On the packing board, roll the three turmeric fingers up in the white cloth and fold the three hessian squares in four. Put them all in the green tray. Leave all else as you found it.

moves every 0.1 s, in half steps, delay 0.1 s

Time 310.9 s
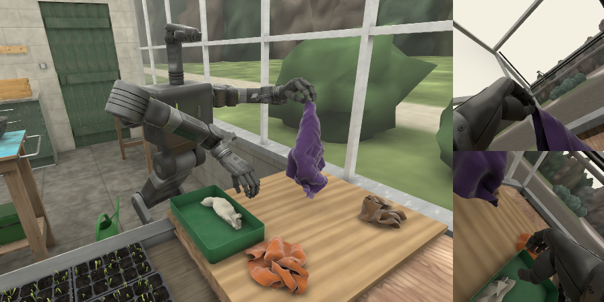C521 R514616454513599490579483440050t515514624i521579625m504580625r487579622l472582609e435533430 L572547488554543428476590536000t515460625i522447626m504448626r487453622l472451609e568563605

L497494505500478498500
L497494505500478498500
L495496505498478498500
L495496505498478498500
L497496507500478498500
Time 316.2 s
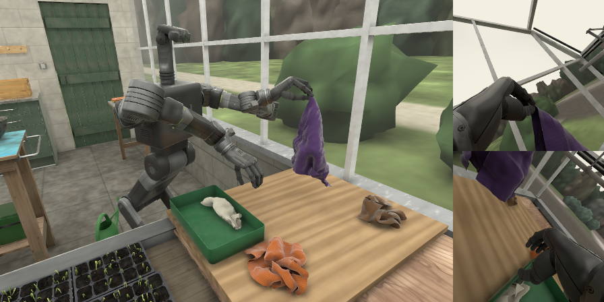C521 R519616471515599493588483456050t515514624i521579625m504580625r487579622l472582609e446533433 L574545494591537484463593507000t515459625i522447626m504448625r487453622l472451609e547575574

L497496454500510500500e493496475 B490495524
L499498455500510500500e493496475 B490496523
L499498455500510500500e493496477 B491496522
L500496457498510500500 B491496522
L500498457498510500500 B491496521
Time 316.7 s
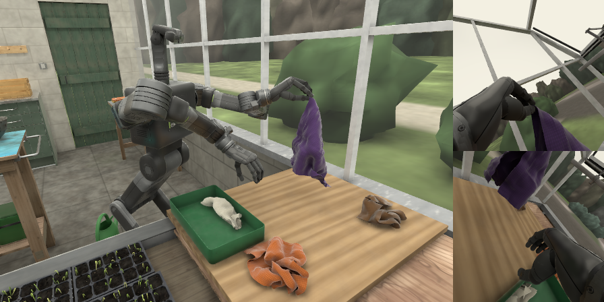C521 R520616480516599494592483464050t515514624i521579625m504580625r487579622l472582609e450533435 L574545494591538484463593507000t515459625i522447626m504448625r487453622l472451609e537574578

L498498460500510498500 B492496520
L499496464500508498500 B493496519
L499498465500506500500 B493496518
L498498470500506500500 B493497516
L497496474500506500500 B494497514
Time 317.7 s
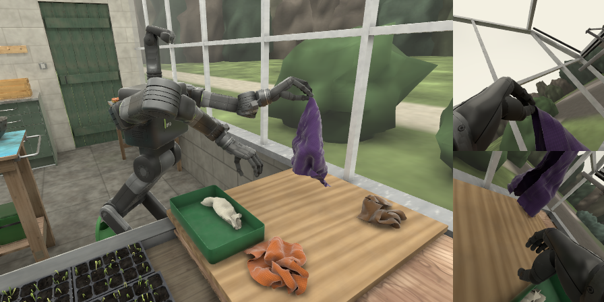C521 R520616490516599496595483475050t515514624i521579625m504580625r487579622l472582609e456533438 L574545494591538484463593507000t515459625i522447626m504448625r487453622l472451609e525572581

L498498498
L496496501
hold
hold
hold
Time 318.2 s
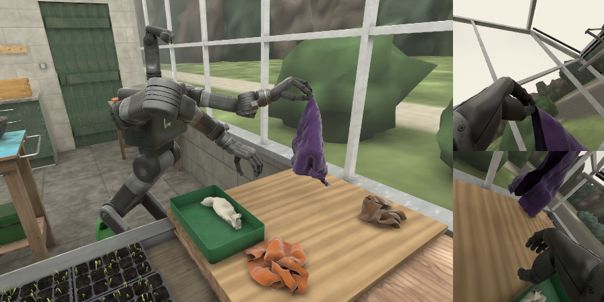C521 R520616490516599496595483475050t515514624i521579625m504580625r487579622l472582609e456533438 L574545494591538484463593507000t515459625i522447626m504448625r487453622l472451609e525572580

hold
hold
hold
hold
hold
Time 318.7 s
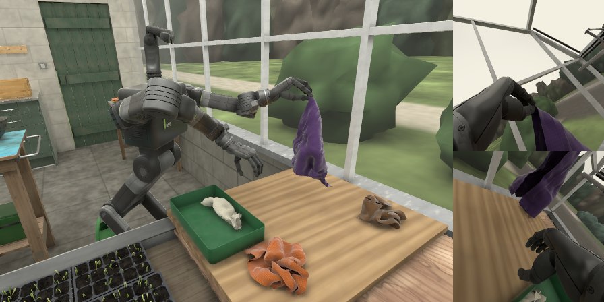C521 R520616490516599496595483475050t515514624i521579625m504580625r487579622l472582609e456533438 L574545494591538484463593507000t515459625i522447626m504448625r487453622l472451609e525572580

hold
hold
hold
hold
hold
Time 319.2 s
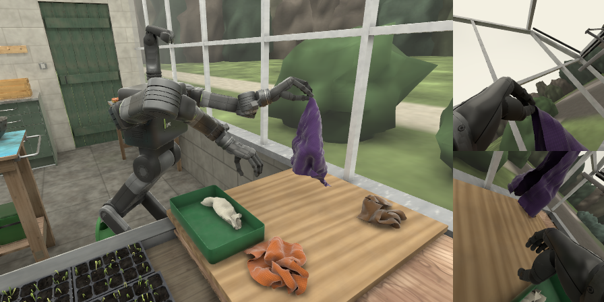C521 R520616490516599496595483475050t515514624i521579625m504580625r487579622l472582609e456533438 L574545494591538484463593507000t515459625i522447626m504448625r487453622l472451609e525572580

hold
hold
hold
hold
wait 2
R498498502502504498500 L499498504498500502500
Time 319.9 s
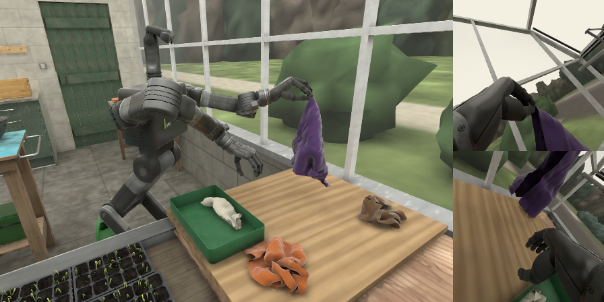C521 R520616490516599496595483475050t515514624i521579625m504580625r487579622l472582609e456533438 L574545494591538484463593507000t515459625i522447626m504448625r487453622l472451609e525572580

R498498502505508495500 L497498507495498507500
R499498504508514490500 L496500509494496509500
R497498505512518488500 L496500509492496512500
R497498505512520488500 L496500509492496514500
R497500505512520488500 L496500511492496514500
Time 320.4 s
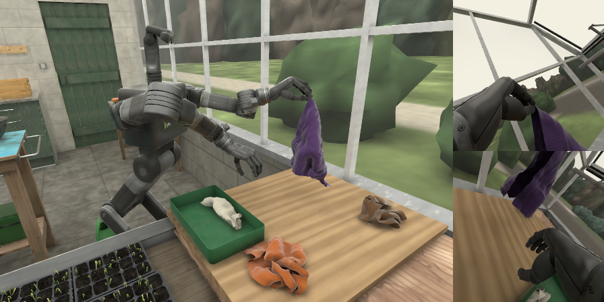C521 R520616491524597501590479462050t515514624i521579625m504580625r487579622l472582609e457538437 L574546495588544484456590501000t515459625i522447626m504448625r487453622l472451609e524573579

R497500507512518488500 L496500511492496514500
R497498505512518488500 L496500511491496514500
R499498504512520488500 L496500511491496514500
R499500504511520486500 L496500511492494514500
R497500507510518488500 L496500511492494514500
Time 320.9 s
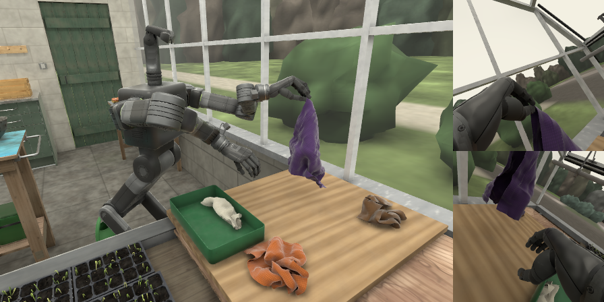C521 R520616492536593507579474444050t515514624i521579625m504580625r487579622l472582609e458544437 L573547498582554483444583493000t515459625i522447626m504448625r487453622l472451609e523573577

R497498507512518488500 L498500511491496514500
R497498507512520488500 L498500511491496514500
R497500507512520488500 L496500511492496514500
R499500506512518488500 L496500511492496514500
R499500506512520488500 L496500511492496514500
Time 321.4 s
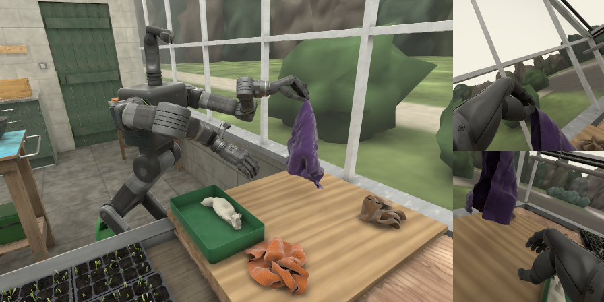C521 R520616493548587510564473428050t515514624i521579625m504580625r487579622l472582609e461551439 L572548500575563482434574484000t515459625i522447626m504448625r487453622l472451609e523574574

R497500505512520488500 L496500511492496514500e499494496
R497498505511520486500 L496500511492496514500e499494496
R497498507511520486500 L498498513491496514500e499496494
R498500509512518488500e518510517 L498500511491496514500
R499500506512518488500e523494524 L496500511492496514500
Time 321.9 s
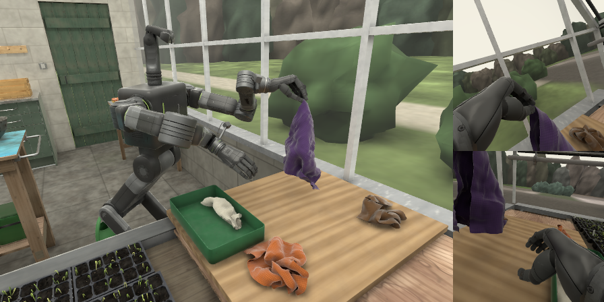C521 R521616495560579510546476415050t515514624i521579625m504580625r487579622l472582609e465557442 L571549502567571479426563476000t515459625i522447626m504448625r487453622l472451609e522573573

R499500506512520488500e526490528 L496500511492494514500
R497498507510520488500e523496526 L496502511492494514500
R497498507510520488500e521498524 L496500511491496514500
R497500507512520488500e522496528 L496502511491496514500
R497500507512518488500e522490530 L496500511492496514500
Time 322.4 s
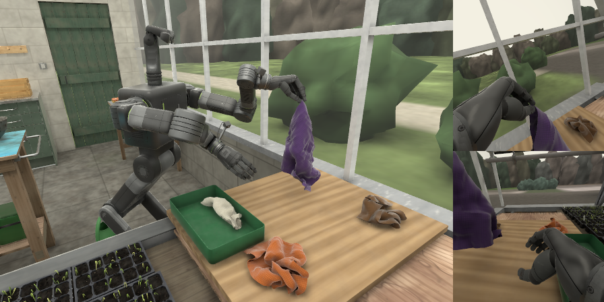C521 R521616496570571506527482405050t515514624i521579625m504580625r487579622l472582609e471556449 L570550505558578476419550468000t515459625i522447626m504448625r487453622l472451609e521573571

R499500506512518488500e520494529 L498500511492496514500
R499500506512520488500e520496529 L498500511492496514500
R497498507512520488500e518500527 L496500511492496514500
R498498509512520488500 L496502511491496514500
R499500506512520488500e512512518 L496500511491496514500
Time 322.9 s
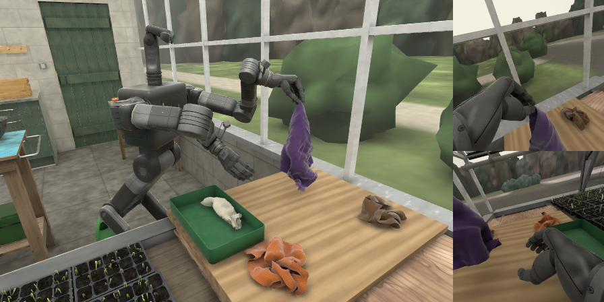C521 R521616497579561500507491401050t515514624i521579625m504580625r487579622l472582609e476556456 L570551507548583472415536462000t515459625i522447626m504448625r487453622l472451609e521573570

R497500507512518488500e515496524 L496500511492496514500
R499498506508514490500 L498498509494496509500
R499498504505508495500e507496515 L497500505497498505500
R498500502504504497500 L496498503498500502500
R498498500
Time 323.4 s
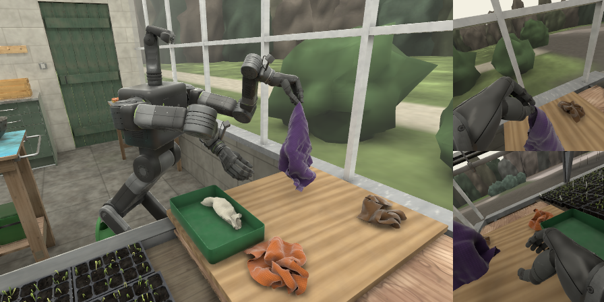C521 R521616498584555495494500400050t515514624i521579625m504580625r487579622l472582609e479555461 L569552509541585468413526458000t515459625i522447626m504448625r487453622l472451609e521573569

L498498500
hold
hold
hold
R500496502 L498496502
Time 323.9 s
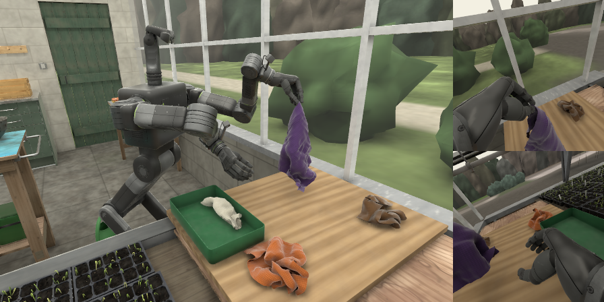C521 R521616498584555495494500400050t515514624i521579625m504580625r487579622l472582609e479555461 L569552509541585468413526458000t515459625i522447626m504448625r487453622l472451609e521573569

hold
hold
hold
hold
hold
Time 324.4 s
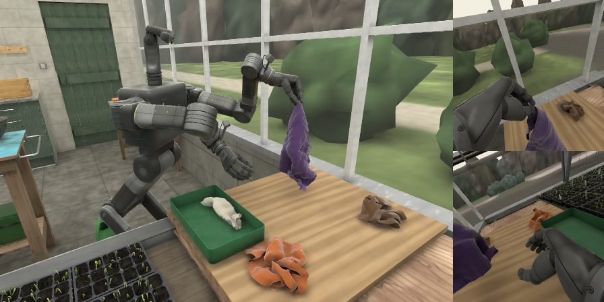C521 R522616498584555495494500400050t515514624i521579625m504580625r487579622l472582609e479555461 L569552509541585468413526458000t515459625i522447626m504448625r487453622l472451609e521573569

L496498503
hold
hold
hold
hold
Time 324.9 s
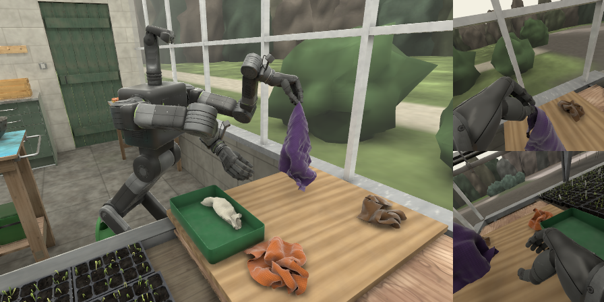C521 R521616498584555495494500400050t515514624i521579625m504580625r487579622l472582609e479555461 L569552509541585468413526458000t515459625i522447626m504448625r487453622l472451609e521573570

hold
hold
hold
hold
hold
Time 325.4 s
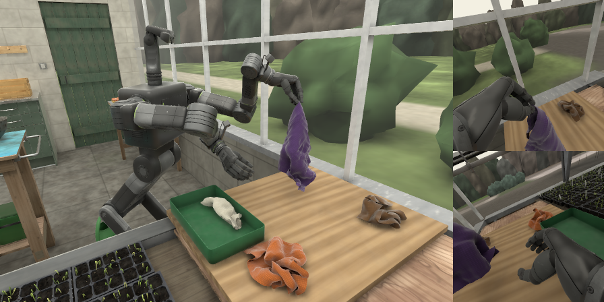C521 R521616498584555495494500400050t515514624i521579625m504580625r487579622l472582609e479555461 L569552509541585468413526458000t515459625i522447626m504448625r487453622l472451609e521573570

hold
hold
hold
hold
hold
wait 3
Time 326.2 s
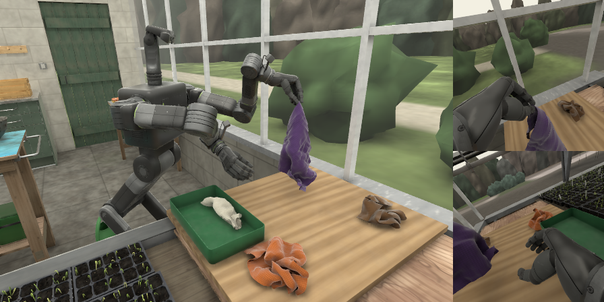C521 R521616498584555495494500400050t515514624i521579625m504580625r487579622l472582609e479555461 L569552509541585468413526458000t515459625i522447626m504448625r487453622l472451609e521573570

hold
L498496500504502499500
L498496500509504496500
L498496498515508491500
L498496498517512491500
L500494498518512490500
L500496498520514490500
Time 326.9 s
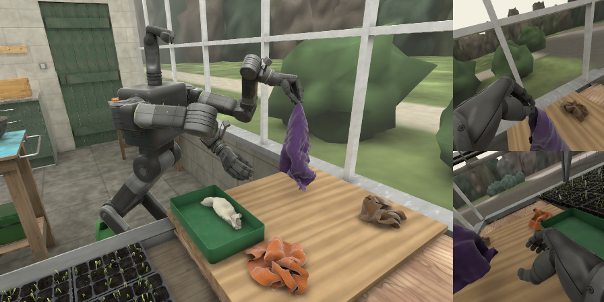C521 R521616498584555495494500400050t515514624i521579625m504580625r487579622l472582609e479555461 L569552509544586475412535467000t515459625i522447626m504448625r487453622l472451609e522572571

L498496498518514490500
L498496498518512490500
L498496498518512490500
L498496498520514490500
L498494498520514490500
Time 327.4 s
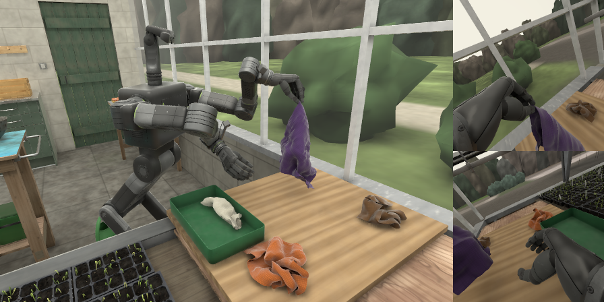C521 R521616498584555495494500400050t515514624i521579625m504580625r487579622l472582609e479555461 L569551508550586485413548486000t515459625i522447626m504448625r487453622l472451609e523571574

L498496498518512490500
L498496498518512490500e507490515
L498496498518512490500
L496496499518514490500
L498496498520514488500
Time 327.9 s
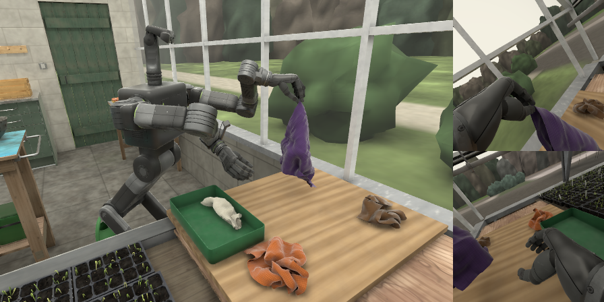C521 R522616498584555495494500400050t515514624i521579625m504580625r487579622l472582609e479555461 L570551508556583495418556506000t515459625i522447626m504449625r487453622l472451609e525569578

L498496498520512488500
L498496498518512490500
L498496498518512490500
L498496498518514490500
L496498499518514490500
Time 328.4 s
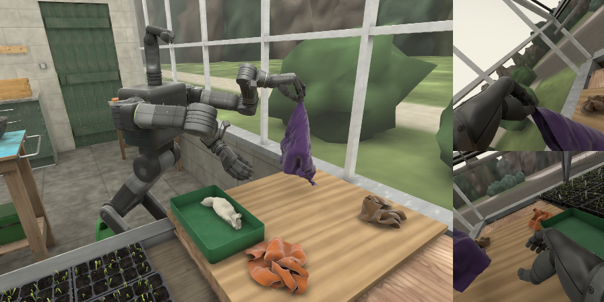C521 R522616498584555495494500400050t515514624i521579625m504580625r487579622l472582609e479555461 L570550507564577503426561527000t515459625i522447626m504449625r487453622l472451609e526567581

L498498498518512490500
L498496498520512490500
L498496498520512490500
L498496498518514490500
L498496498518514490500e506488519
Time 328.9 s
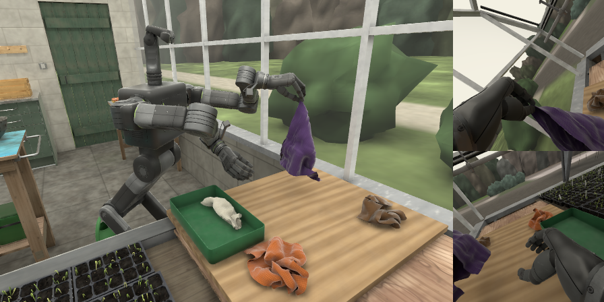C521 R522616498584555495494500400050t515514624i521579625m504580625r487579622l472582609e479555461 L570550507571569509436560547000t514459625i522447626m504449625r487453622l472451609e527566585

L496496499518512490500
L496496501520512490500
L498498500520514490500
L498496498518512490500
L498498500513508493500
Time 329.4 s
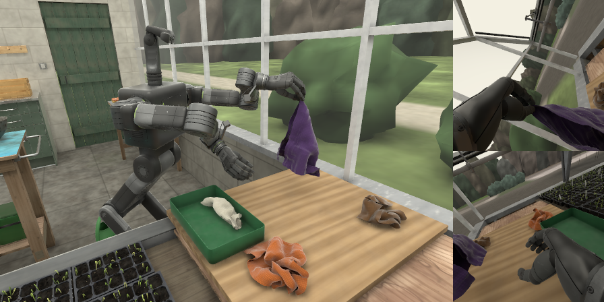C521 R522616498584555495494500400050t515514624i521579625m504580625r487579622l472582609e479555461 L570549507579561512448555565000t514459625i522447626m504448625r487453622l472451609e528563589

L498498500507506497500
L498498500506504497500
hold
hold
hold
